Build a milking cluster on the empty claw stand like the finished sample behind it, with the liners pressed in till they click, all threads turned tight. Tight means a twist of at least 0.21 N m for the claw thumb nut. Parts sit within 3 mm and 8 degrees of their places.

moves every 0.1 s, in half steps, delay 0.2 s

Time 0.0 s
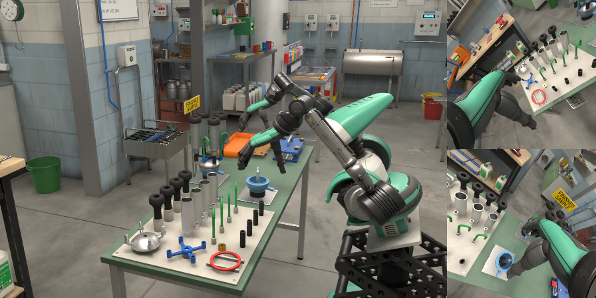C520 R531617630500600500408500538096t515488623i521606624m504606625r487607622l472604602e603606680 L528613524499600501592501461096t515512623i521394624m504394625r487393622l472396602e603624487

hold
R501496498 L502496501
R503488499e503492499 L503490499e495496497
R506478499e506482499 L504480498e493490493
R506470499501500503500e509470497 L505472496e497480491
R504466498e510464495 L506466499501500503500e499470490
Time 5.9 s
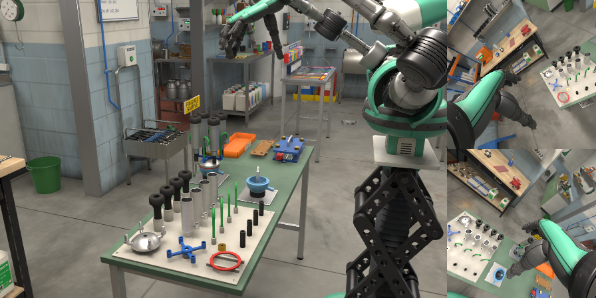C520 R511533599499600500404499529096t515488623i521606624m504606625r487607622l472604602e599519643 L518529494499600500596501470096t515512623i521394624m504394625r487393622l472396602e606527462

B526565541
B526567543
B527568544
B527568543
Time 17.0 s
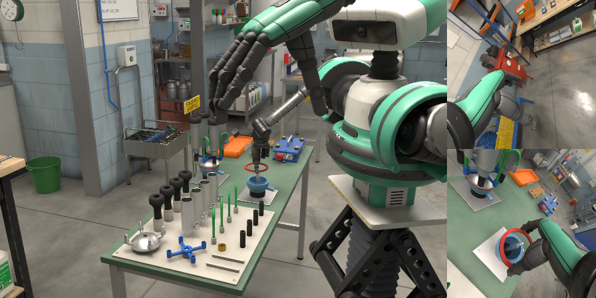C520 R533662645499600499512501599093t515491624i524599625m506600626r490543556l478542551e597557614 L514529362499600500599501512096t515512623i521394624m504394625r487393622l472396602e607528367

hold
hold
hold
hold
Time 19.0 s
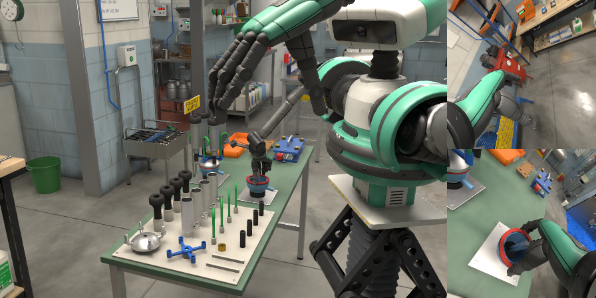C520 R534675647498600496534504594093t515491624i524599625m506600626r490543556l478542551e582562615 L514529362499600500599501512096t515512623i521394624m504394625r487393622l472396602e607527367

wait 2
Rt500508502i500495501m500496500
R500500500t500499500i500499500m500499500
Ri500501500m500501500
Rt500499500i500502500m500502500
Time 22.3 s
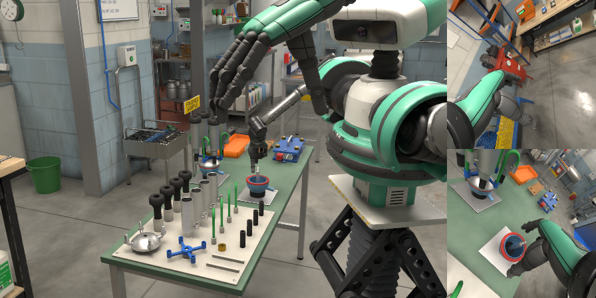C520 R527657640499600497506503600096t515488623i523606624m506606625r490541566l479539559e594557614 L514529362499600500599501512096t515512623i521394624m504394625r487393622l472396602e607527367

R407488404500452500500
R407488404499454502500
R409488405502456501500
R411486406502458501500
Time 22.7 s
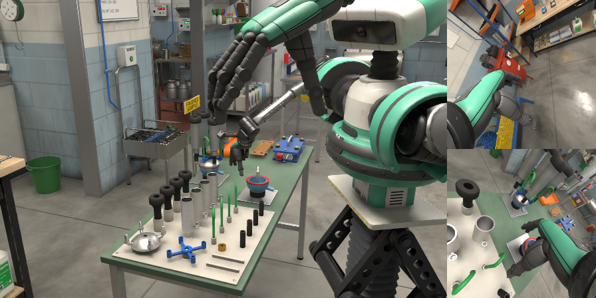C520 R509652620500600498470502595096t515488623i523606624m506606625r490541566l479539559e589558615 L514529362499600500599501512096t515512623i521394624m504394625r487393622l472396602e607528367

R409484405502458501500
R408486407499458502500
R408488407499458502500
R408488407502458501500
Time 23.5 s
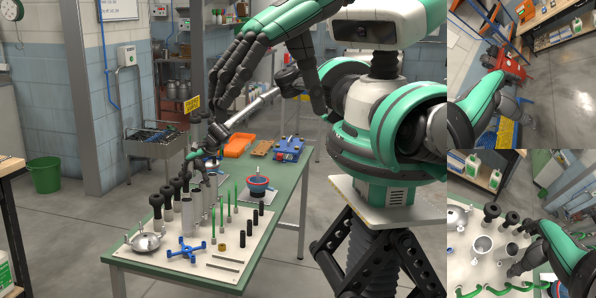C520 R471647580500600500420500560096t515488623i523606624m506606625r490541566l479539559e559566610 L514529362499600500599501512096t515512623i521394624m504394625r487393622l472396602e607527367

R410526411500464500500
R413548420499468502500
R420572432499474502500
R429590444500484500500
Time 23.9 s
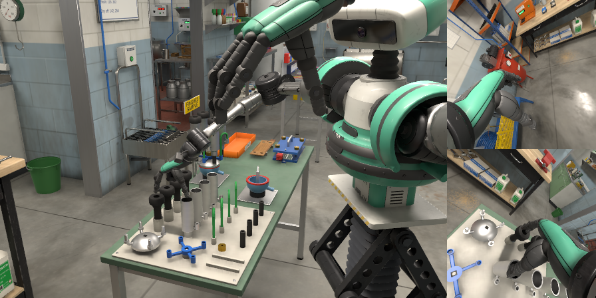C520 R452651561500600501407500536096t515488623i523606624m506606625r490541566l479539559e541570600 L514529362499600500599501512096t515512623i521394624m504394625r487393622l472396602e608527367

R437602454500496500500
R446600465499506502500
R457590475499514502500
R471562486499514502500
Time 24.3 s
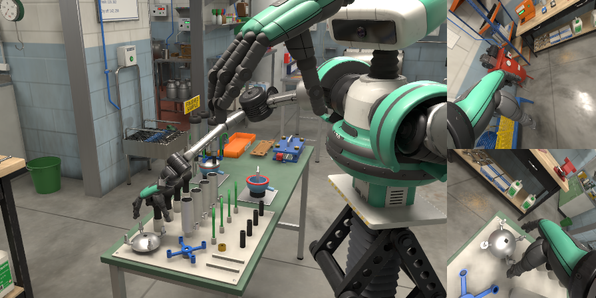C520 R437670549501600500404501528096t515488623i523606624m506606625r490541566l479539559e527579582 L514529362499600500599501512096t515512623i521394624m504394625r487393622l472396602e608527367

R489530495
R500508504
hold
hold
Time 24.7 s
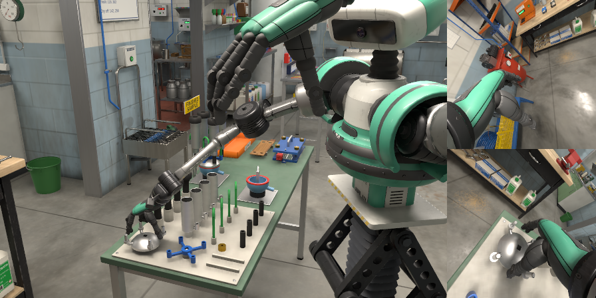C520 R431680546501600500406501534096t515488623i523606624m506606625r490541566l479539559e522589566 L514529362499600500599501512096t515512623i521394624m504394625r487393622l472396602e607527367

hold
hold
hold
hold
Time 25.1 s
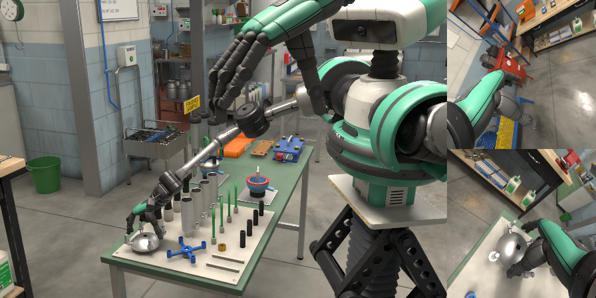C520 R432680546500600500406500534096t515488623i523606624m506606625r490541566l479539559e523589567 L514529362499600500599501512096t515512623i521394624m504394625r487393622l472396602e608527367

hold
hold
hold
hold
hold
hold
hold
hold
hold
hold
hold
hold
R500500500
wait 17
R500500500
R499510502
R499520502
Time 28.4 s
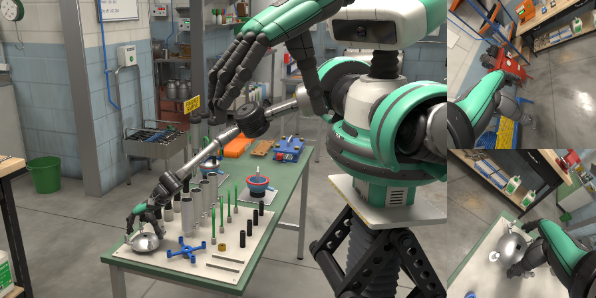C520 R432681546500600500406500534096t515488623i523606624m506606625r490541566l479539559e523589567 L514529362499600500599501512096t515512623i521394624m504394625r487393622l472396602e607527367

R500528500502502501500
R501528498
R500524500
R500516500
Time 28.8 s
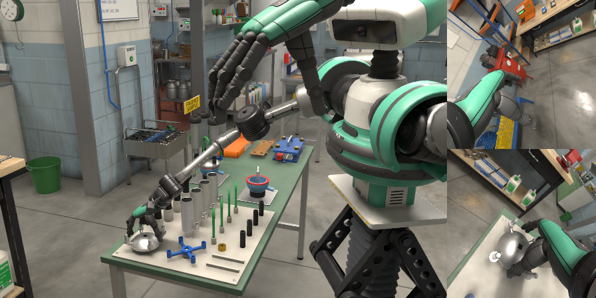C520 R431684546500600500406500535096t515488623i523606624m506606625r490541566l479539559e523591564 L514529362499600500599501512096t515512623i521394624m504394625r487393622l472396602e607527367

R500510500
hold
hold
hold
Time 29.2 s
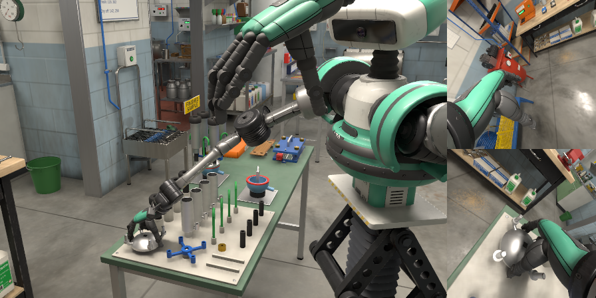C520 R431688546500600500406500535096t515488623i523606624m506606625r490541566l479539559e523594560 L514529362499600500599501512096t515512623i521394624m504394625r487393622l472396602e607527367

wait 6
Rt500499500
hold
hold
Rt500506502i500492501m500495500
hold
Rt500502501i500493501m500495500
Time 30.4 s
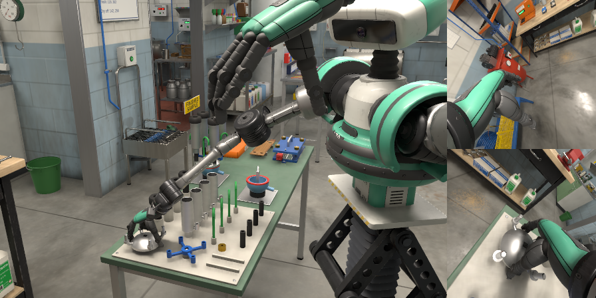C520 R431688546500600500406500535096t515487623i523606624m506606625r490541566l479539559e523594560 L514529362499600500599501512096t515512623i521394624m504394625r487393622l472396602e607527367

Ri500499501m500495500
Rt500503501i500497501m501500500
Rt500520504i500489501m500493500r500500498l500500499
Rt501537504i499481502m500485500r500500497l500500497
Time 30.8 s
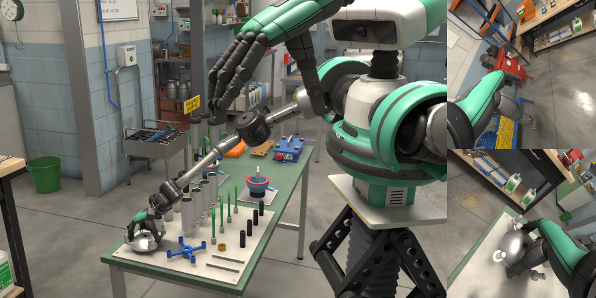C520 R431688546500600500406500535096t515488623i524601625m506600625r490541566l479539559e523594560 L514529362499600500599501512096t515512623i521394624m504394625r487393622l472396602e607527367

Rt502549501i498475501m500478499r500500497
R502486501m500478499r500500497l501500497
R502460501500498500500t502548500i498473501m500476499r500500497
R502428504500494500500i498474501r500500497l501501498
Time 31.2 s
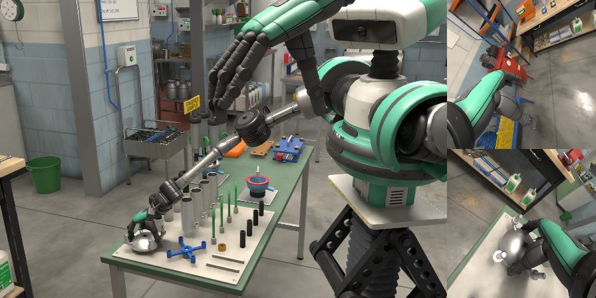C520 R432688546500600500406500535093t515492624i524599625m506600625r490541563l479539557e523594560 L514529362499600500599501512096t515512623i521394624m504394625r487393622l472396602e607527367

R509402504498490499500r500500497l500500498
R525390509498490499500
R542386516r500501497l500500498
R563396529
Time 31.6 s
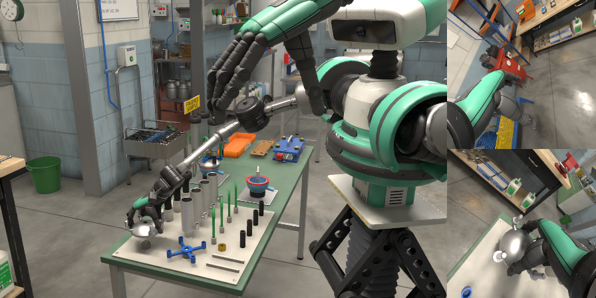C520 R433673547500600500405500531092t515492624i524599625m506599625r490541560l479540554e523585572 L513529362499600500599501512096t515512623i521394624m504394625r487393622l472396602e607527367

R580412542499504497500
R593432555499512497500r499501498l500501499
R597448567501518498500
R596464576501522498500
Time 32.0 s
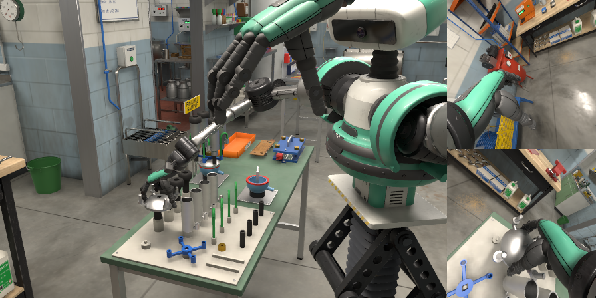C520 R447653554500600500405500531092t515492624i524599625m506599625r490541557l479540552e533573591 L514529362499600500599501512096t515512623i521394624m504394625r487393622l472396602e607527367

R596474584499524497500
R596482588499526497500
R593488591499528497500
R591494592501530498500
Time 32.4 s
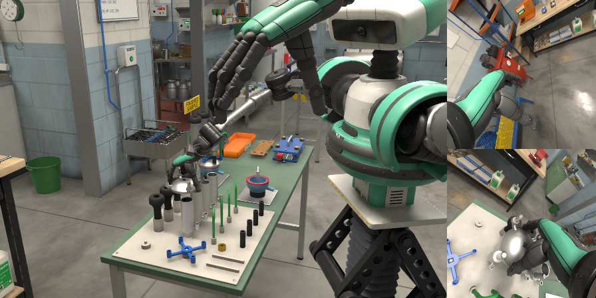C520 R467646570500600500411499546092t515492624i524599625m506599625r490542556l478541551e550567606 L514529362499600500599501512096t515512623i521394624m504394625r487393622l472396602e607527367

R589496594501534498500
R589498594501538498500
R589500594500540500500
R589502594500544500500e581484507
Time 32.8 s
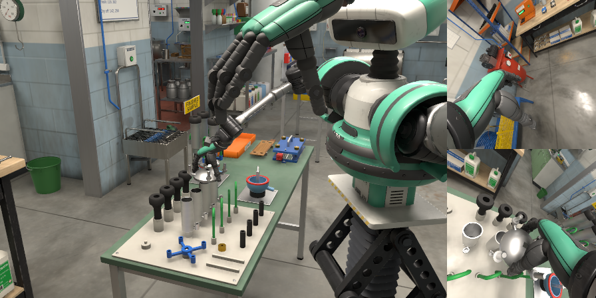C520 R485645590500600501424500565092t515492624i524599625m506599625r490542556l478541551e570563613 L514529362499600500599501512096t515512623i521394624m504394625r487393622l472396602e607527367

R588504593501548498500e572490503
R584506590499550497500e559490498
R582508594501552498500e550488497
R584518595501554498500t503548501r500501499l500501499e541490496
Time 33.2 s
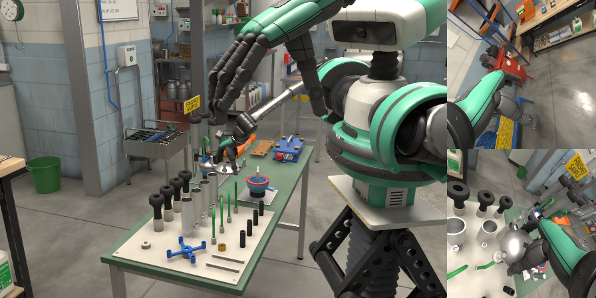C520 R504646609500600500449500586092t515492624i524599625m506599625r490542556l478541551e587560615 L514529362499600500599501512096t515512623i521394624m504394625r487393622l472396602e607528367

R580520594500556500500e534494496
R576524592500558500500e521496497
R570526591501560498500e506506499
R563524583501560498500
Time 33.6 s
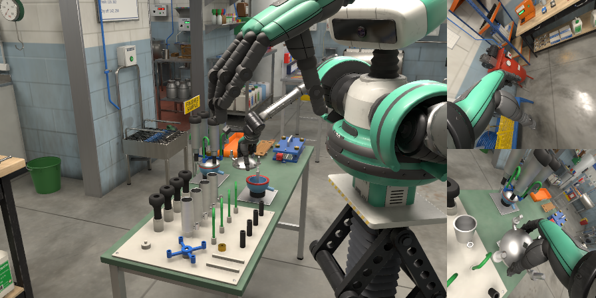C520 R521650629500600499487501599092t515491624i524598625m506599625r490543556l478542551e596557614 L514529362499600500599501512096t515512623i521394624m504394625r487393622l472396602e608527367

R551522571501558498500
R535514549501546498500
R516504523
R504498505502506501500
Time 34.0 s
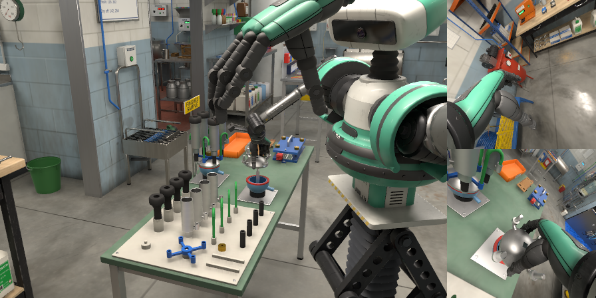C520 R533656646501600499529501596092t516491624i524598625m506599625r490543555l478542550e596558614 L514529362499600500599501512096t515512623i521394624m504394625r487393622l472396602e607527367

hold
hold
hold
R498500499
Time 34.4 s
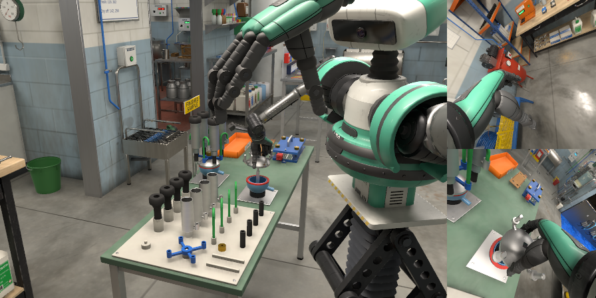C520 R534656647500600499535501594092t516491624i524598625m506599625r490543555l478542550e595558614 L514529362499600500599501512096t515512623i521394624m504394625r487393622l472396602e607527367

R497502501498500499500
R497504501497500498500
R497504501497500498500
R500506500
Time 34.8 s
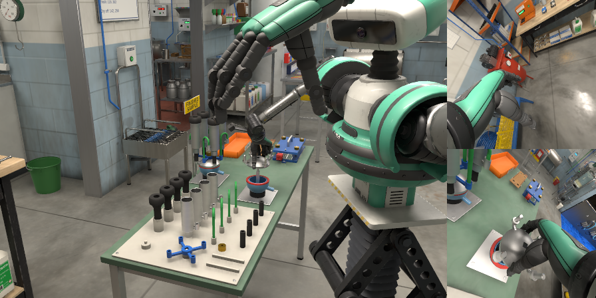C520 R534657647501600498535501594092t516491624i524598625m506599625r490543555l478542550e594559615 L514529362499600500599501512096t515512623i521394624m504394625r487393622l472396602e607527367

R501508498
R501508498
R500508500
R500508500
